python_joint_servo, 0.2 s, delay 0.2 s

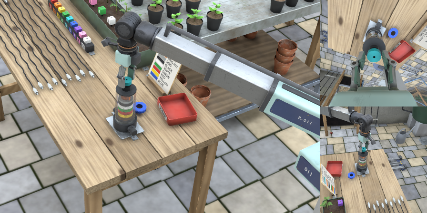R joints 54 101 178 178 0 -101 -171, 519 -649 229, 0 0 -100, -89 -45 0, 46. Torso joints 615. Base. Camera 1253 625 1421, -43 -61 -67, -85 52 7
arm.servo_j([0.945, 1.758, 0.178, 0.178, 0.001, -1.760, -2.984])
arm.gripper.move(0.046)
torso.move(0.615)
base.move(0.000, 0.000, 0.000)

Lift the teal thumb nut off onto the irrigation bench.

arm.servo_j([0.946, 1.757, 0.177, 0.177, 0.002, -1.759, -2.367])
